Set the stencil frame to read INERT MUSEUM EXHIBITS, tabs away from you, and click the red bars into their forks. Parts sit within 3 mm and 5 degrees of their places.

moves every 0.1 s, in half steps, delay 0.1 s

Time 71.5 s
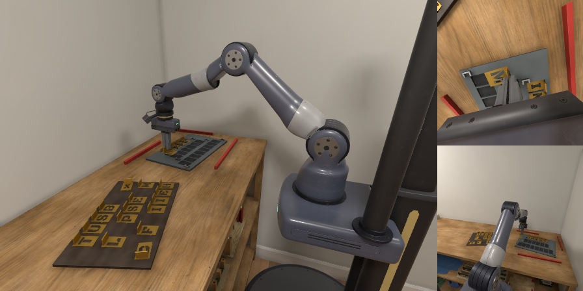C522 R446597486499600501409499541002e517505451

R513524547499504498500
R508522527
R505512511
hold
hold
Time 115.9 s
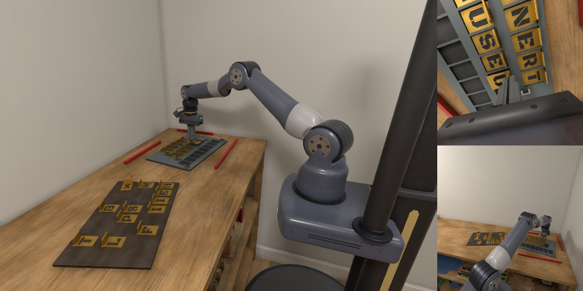C522 R465606532500600500410500545002e524520476

R502514499
R502514499
hold
hold
hold
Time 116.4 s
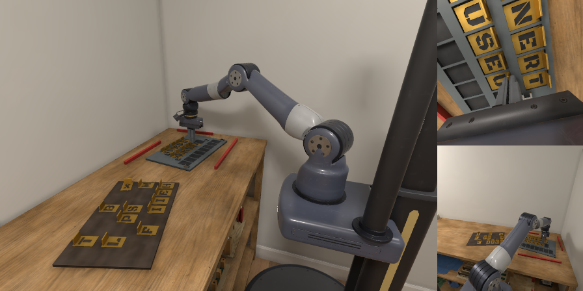C522 R466609532500600500410500545002e523521476

R502498499501500502515
hold
R502498499500500500500
hold
R502484499
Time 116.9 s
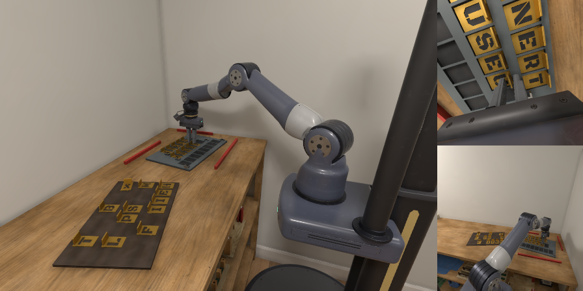C522 R466609532499600501410499545017e524521476

R502458499
R498444487500498500500
R492450469500496500500
R482464444500494500500
R472476418500490500500
